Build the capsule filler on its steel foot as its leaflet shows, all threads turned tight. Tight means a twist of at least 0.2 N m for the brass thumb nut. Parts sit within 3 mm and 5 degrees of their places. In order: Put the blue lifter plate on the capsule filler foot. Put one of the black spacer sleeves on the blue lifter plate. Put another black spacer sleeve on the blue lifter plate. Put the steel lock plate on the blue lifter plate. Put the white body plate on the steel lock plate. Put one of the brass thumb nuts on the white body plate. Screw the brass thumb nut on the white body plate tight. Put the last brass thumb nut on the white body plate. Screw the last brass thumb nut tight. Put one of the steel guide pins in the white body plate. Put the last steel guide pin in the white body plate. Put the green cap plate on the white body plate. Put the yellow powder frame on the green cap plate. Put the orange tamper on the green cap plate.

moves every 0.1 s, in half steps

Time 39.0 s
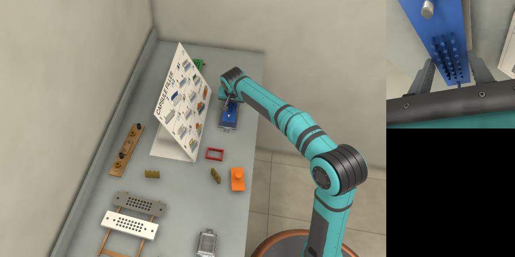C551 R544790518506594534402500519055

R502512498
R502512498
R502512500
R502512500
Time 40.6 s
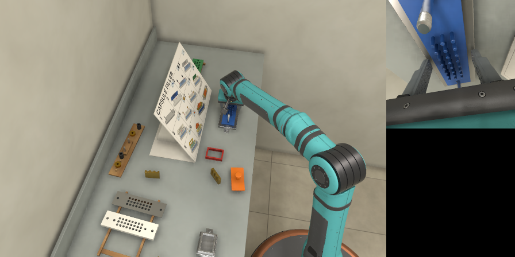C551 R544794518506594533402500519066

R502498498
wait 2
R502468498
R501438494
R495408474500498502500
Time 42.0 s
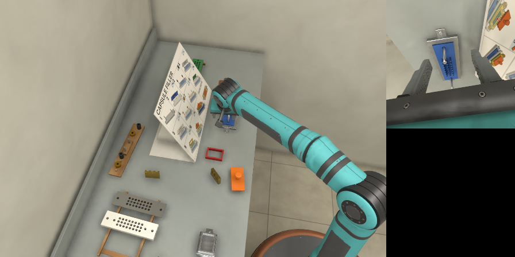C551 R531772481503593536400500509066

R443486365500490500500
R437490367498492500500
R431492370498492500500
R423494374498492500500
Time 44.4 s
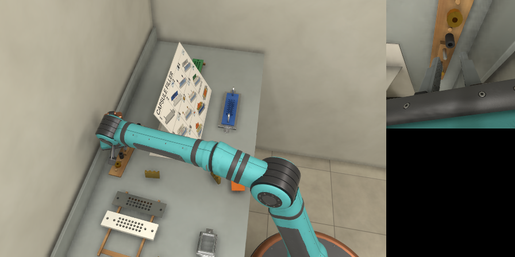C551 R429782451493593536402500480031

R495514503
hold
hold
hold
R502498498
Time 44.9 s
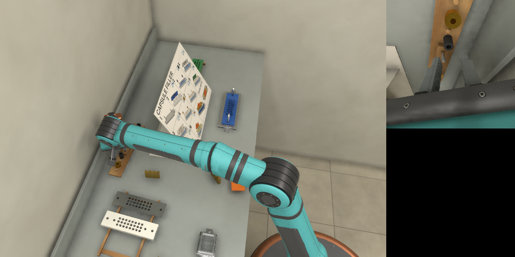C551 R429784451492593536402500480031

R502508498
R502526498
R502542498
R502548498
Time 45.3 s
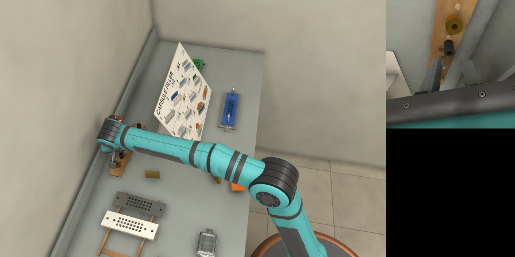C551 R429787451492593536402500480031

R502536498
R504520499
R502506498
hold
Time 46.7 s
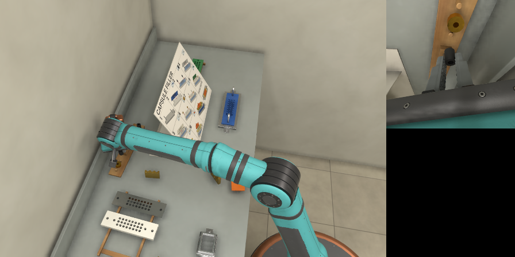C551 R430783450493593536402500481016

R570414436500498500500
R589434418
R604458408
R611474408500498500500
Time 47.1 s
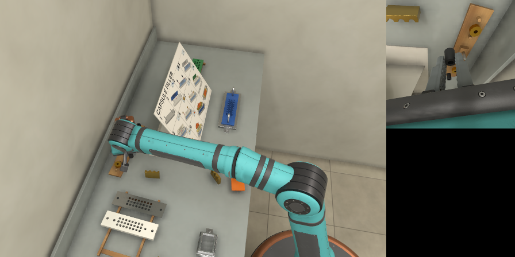C551 R445773437492593536402500480016

R619482418500496500500
R628484435500494498500
R636486460500494498500
R641488483498492500500
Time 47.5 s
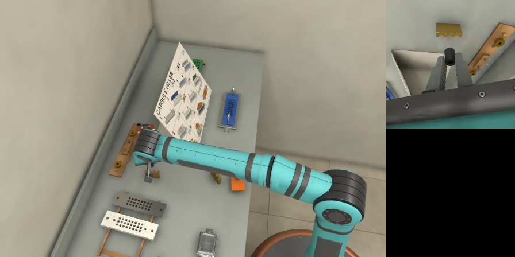C551 R466771427491593537403500477016

R641492511498492500500
R638494532500490500500
R630494555500488500500
R624496570501488498500
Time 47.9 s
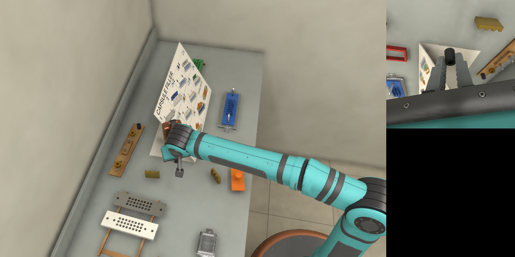C551 R485770431489593535404499472016

R618496581501488498500
R614496589501490498500
R607494597502490501500
R602494602502490501500
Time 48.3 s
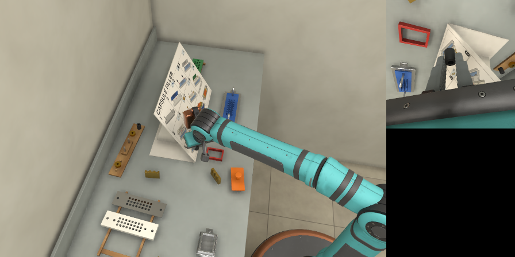C551 R506770448487593534407500465016

R596494608502490501500
R591492613503492499500
R586492617501492498500
R581492621501492498500
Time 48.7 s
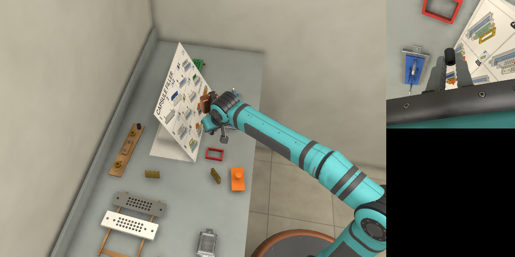C551 R521769466485593533409500460016

R577494623500490500500
R576498624502490501500
R572506620502492501500
R568516611
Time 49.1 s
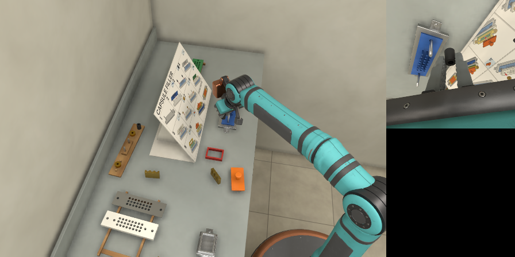C551 R533770487483593532411499455016

R553528587
R538534558
R519526528
R511514510
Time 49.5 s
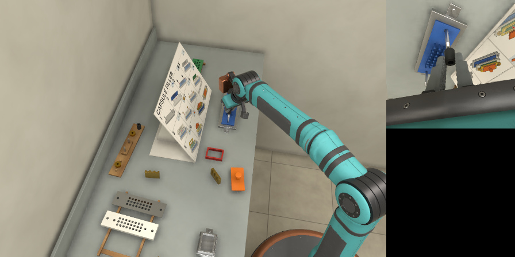C551 R539775497483593533411500454016

hold
hold
R501498498
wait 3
R503500499
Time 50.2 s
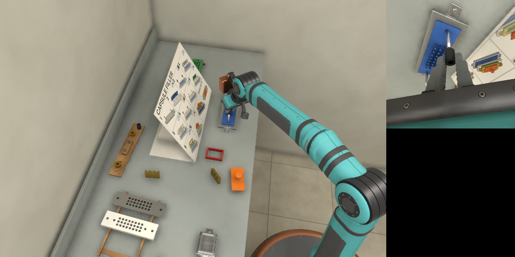C551 R539775497483593533411500455016

R503506499
R503510499
R501512498
R501512498
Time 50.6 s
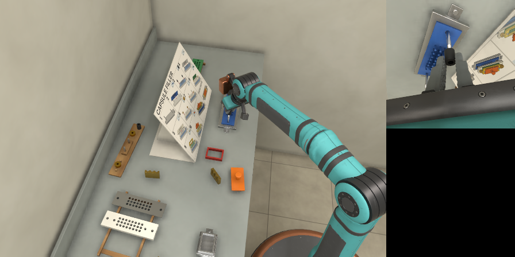C551 R539777497483593533411500455016

R502512496
R501510498
R502510501
R500510500
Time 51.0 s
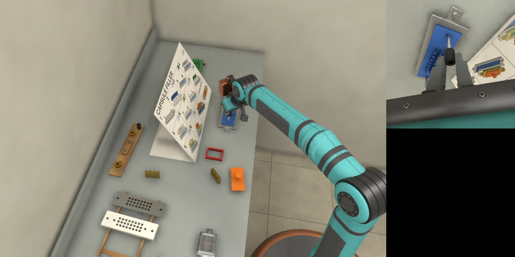C551 R539779497483593533411500454016

R501506498
R501502494
R504498493
R505498496
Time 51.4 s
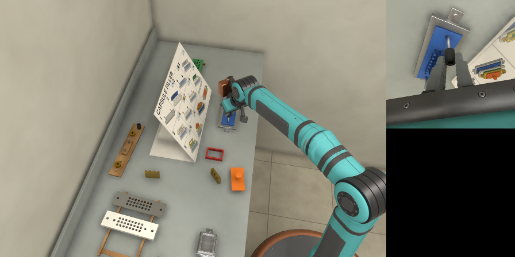C551 R539780497483593533411500455016

R505498498
R505498503
R501498503
hold
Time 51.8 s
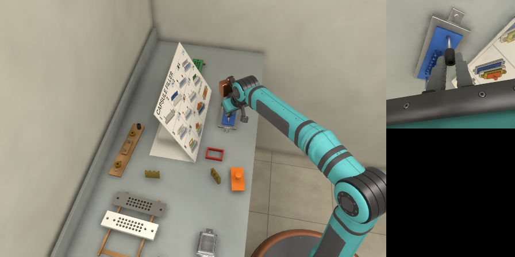C551 R539781497483593533411499454016

R499498497
hold
R502504496
R504508497
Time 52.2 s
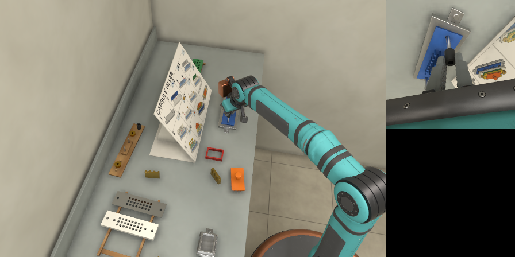C551 R539781497483593533411500455016

R503510499
R503510499
R503512499
R503512499
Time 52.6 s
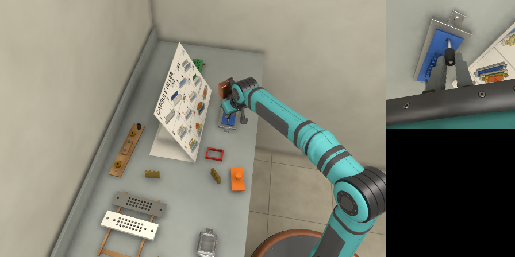C551 R539783497483593533411500455016

R501512498
R501512498
R502512496
R504512497
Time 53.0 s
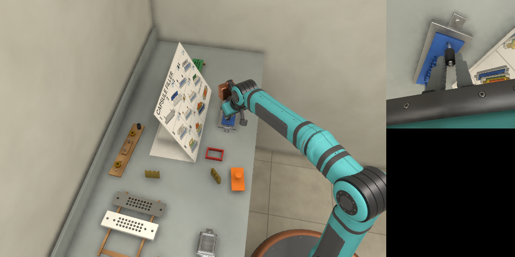C551 R539786497483593533411500455016

R504512497
R503512499
R501512498
R501512498
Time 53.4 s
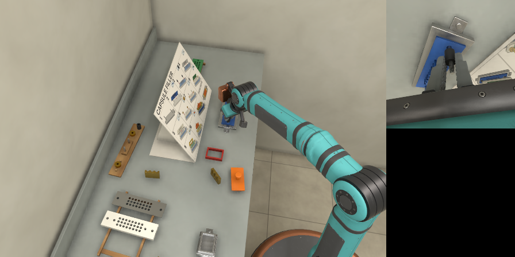C551 R539788497483593533411500455016

R501512498
R503510499
R503506499
hold
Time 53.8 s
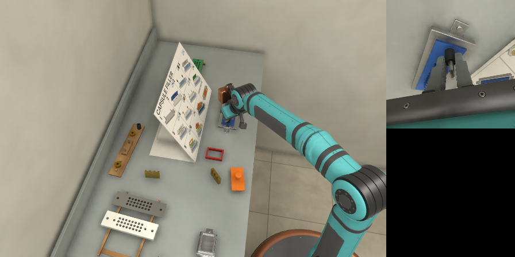C551 R539790497483593533411500454016

hold
R502500496500500500512
hold
hold
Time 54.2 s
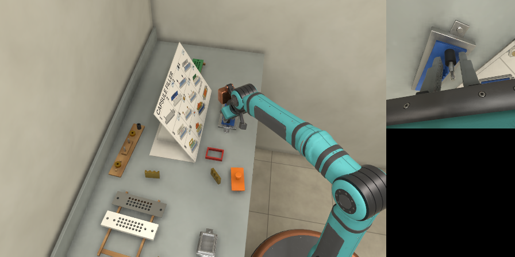C551 R539791497483593533411500455028

hold
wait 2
R503468499
R501438498
R497404489
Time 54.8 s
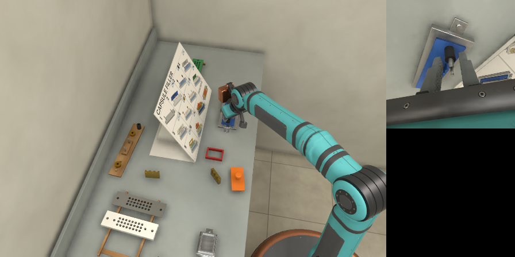C551 R539787497483593533411500455028

R486390475
R471398447
R454416418
R443436397
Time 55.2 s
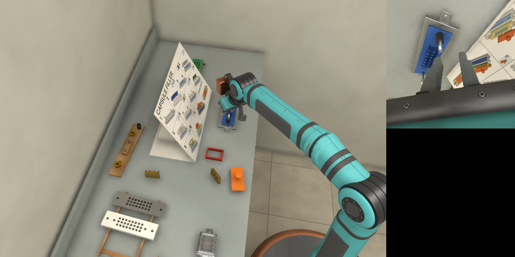C551 R536772492483593533411500455028

R437452385
R435466381
R433472381
R428476382
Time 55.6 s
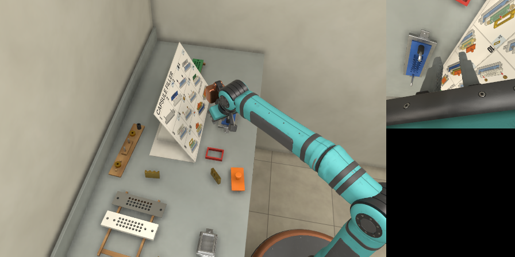C551 R524764471483593533411500455028

R424480385502502501500
R417482390504506502500
R410486394505510503500
R403488403506512505500
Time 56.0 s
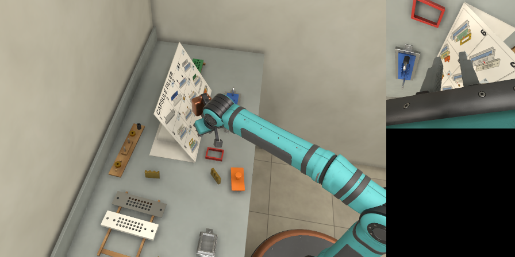C551 R510761453484592536410501457028

R395492413508516506500
R388496423510520507500
R382500435515524506500
R376504450517528506500
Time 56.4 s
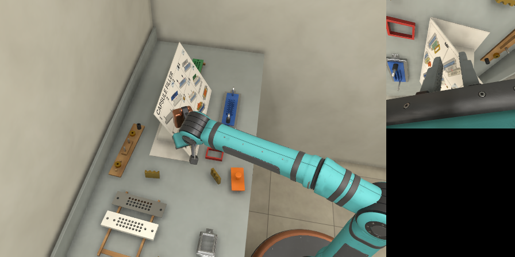C551 R492761439486589543405500467028

R373508463519530507500
R369512478521534506500
R370514492523536506500
R370516509526538503500
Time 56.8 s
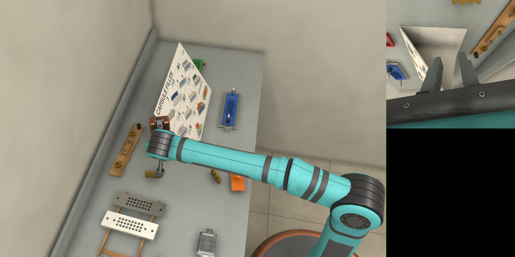C551 R470763435492583555401500486028

R375520527526538502500
R385522552524536500500
R400522577520532501500
R422522600516526500500
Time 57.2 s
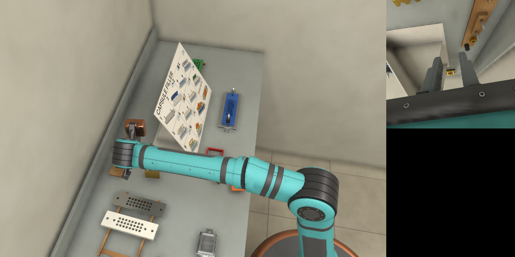C551 R450767442505575566400501507028

R446520616514520499500
R470518628
R486516635
R497518636
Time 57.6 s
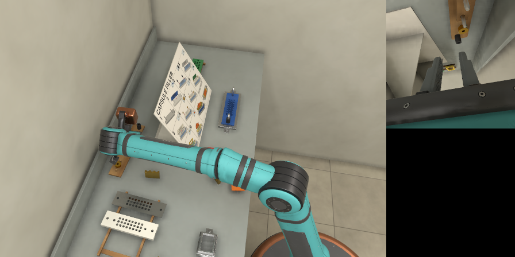C551 R443770462512571569401501516028

R504522635
R505532629
R507542616
R505550582
